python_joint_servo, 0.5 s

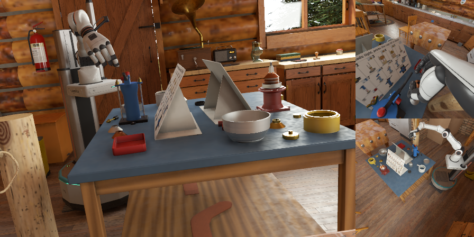R joints 28 53 43 13 57 -23, 870 -276 1018, 17 37 -91, 91 -41 0, 16, tips 24 40 155, 24 93 157, 9 61 105, -14 57 94, -31 56 84. Torso joints 478. Base. Camera 2099 -1051 1097, -72 65 -23, 68 72 -11
arm.servo_j([0.483, 0.919, 0.753, 0.226, 1.001, -0.393])
arm.gripper.move(0.016)
arm.move_thumb(0.024, 0.040, 0.155)
arm.move_index(0.024, 0.093, 0.157)
arm.move_middle(0.009, 0.061, 0.105)
arm.move_ring(-0.014, 0.057, 0.094)
arm.move_little(-0.031, 0.056, 0.084)
torso.move(0.478)
base.move(0.000, 0.000, 0.000)

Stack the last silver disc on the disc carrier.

arm.servo_j([0.527, 1.001, 0.876, 0.404, 0.822, -0.529])
arm.move_thumb(0.023, 0.040, 0.155)
arm.move_ring(-0.014, 0.058, 0.093)
arm.move_little(-0.030, 0.056, 0.084)
